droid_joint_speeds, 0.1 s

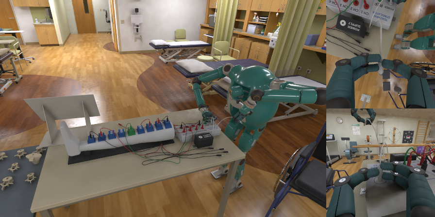R joints 44 57 -85 109 -128 -35 -100, 350 -23 83, 34 94 7, 94 -34 4, 2, tips 0 -11 129, 12 7 131, -12 9 130. L joints 99 94 -85 128 -67 63 -124, 359 225 230, 4 -33 -94, -99 -11 -1, 2, tips 0 11 128, 12 -8 129, -12 -9 129. Torso joints 476. Base. Camera 1294 944 912, -40 -77 -49, -89 45 2

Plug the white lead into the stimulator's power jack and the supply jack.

[0.01, 0.02, 0.02, 0.04, 0.02, 0.02, -0.01, 1.00, 0.000, 0.000, 0.000, 0.000, 0.000, 0.000, 0.000, 0.000, 0.000, 0.01, 0.01, 0.01, 0.01, 0.00, 0.00, 0.01, 1.00, 0.000, 0.000, 0.000, 0.000, 0.000, 0.000, 0.000, 0.000, 0.000, -0.002, 0.000, 0.000, 0.00]
